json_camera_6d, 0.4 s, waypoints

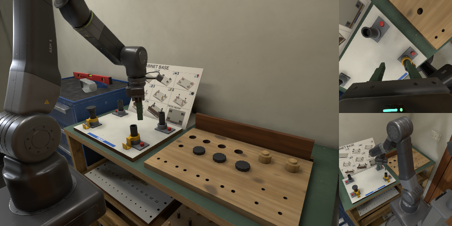R -119 3 840, 3 93 38, 12 37 -92, 59. Base. Camera 443, -4 -93 -37
{"arm": {"position": [-0.119, 0.003, 0.840], "rotation": [0.992, -0.074, 0.102, 0.122, 0.373, -0.920], "gripper": 0.059}, "base": [0.000, 0.000, 0.000]}

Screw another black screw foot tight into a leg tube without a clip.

{"arm": {"position": [0.009, 0.035, 0.774], "rotation": [0.844, -0.226, 0.487, 0.536, 0.296, -0.791], "gripper": 0.059}, "base": [0.000, 0.000, 0.000]}
